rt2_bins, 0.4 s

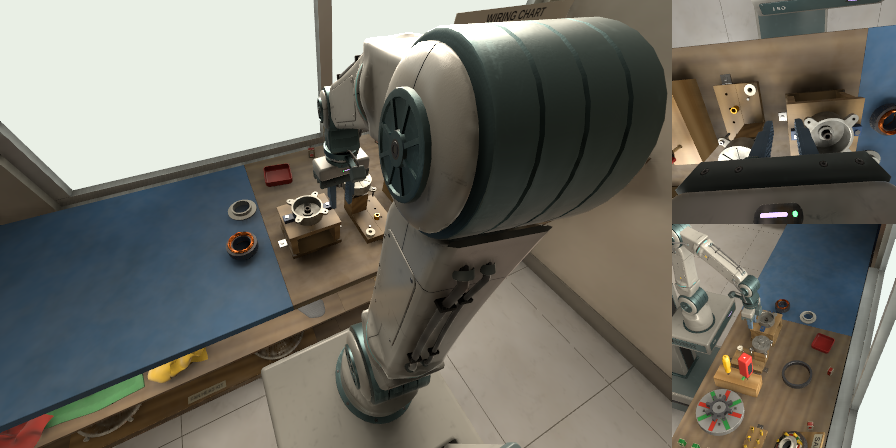R 393 -71 142, 0 -1 -100, 0 100 -1, 30. Camera -6 119 576, 59 -26 -76, -41 -91 0

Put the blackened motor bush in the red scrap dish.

0 153 175 125 128 128 128 186
